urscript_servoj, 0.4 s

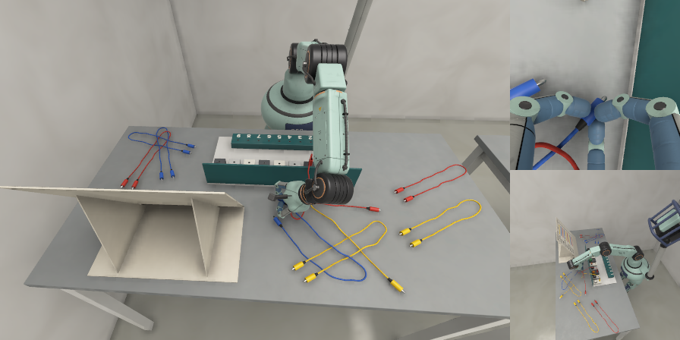R joints 9 54 59 -23 86 -156, 504 -182 29, -48 -34 -81, -82 49 29, 9, tips 0 -14 133, 8 4 129, -12 9 133. Torso joints 255. Base. Camera 951 -306 688, -67 6 -74, 11 99 -2
servoj([0.1486, 0.9469, 1.0335, -0.3953, 1.4965, -2.7158])
rq_move(239)
set_thumb([0.000, -0.014, 0.133])
set_index([0.008, 0.004, 0.129])
set_middle([-0.012, 0.009, 0.133])
set_torso([0.255])
set_base([0.000, 0.000, 0.0000])

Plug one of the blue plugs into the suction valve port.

servoj([0.1489, 0.9170, 1.0328, -0.3956, 1.5256, -2.7285])
rq_move(255)
set_thumb([0.000, -0.009, 0.129])
set_index([0.006, 0.003, 0.128])
set_middle([-0.005, 0.003, 0.128])
